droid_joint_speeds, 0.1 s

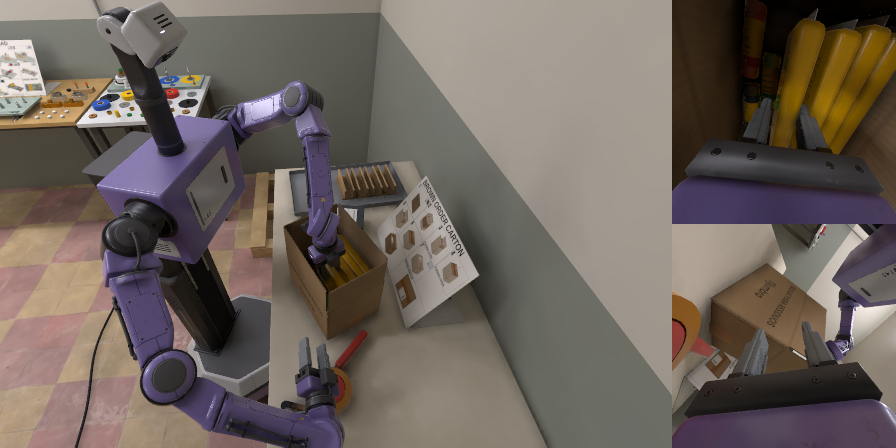R joints 56 49 100 54 24 -129 -27, 469 -260 138, -38 92 -12, -68 -19 71, 49. L joints 121 -3 46 94 -42 -60 43, 455 -19 146, 6 5 -100, 72 68 8, 37. Torso joints 809. Base. Camera 599 -590 961, -15 68 -72, 97 22 1

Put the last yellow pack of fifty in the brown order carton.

[0.00, 0.00, 0.00, 0.01, 0.00, 0.01, 0.00, 0.48, 0.00, 0.00, 0.00, 0.01, 0.00, 0.00, 0.00, 0.61, 0.000, 0.000, 0.000, 0.00]
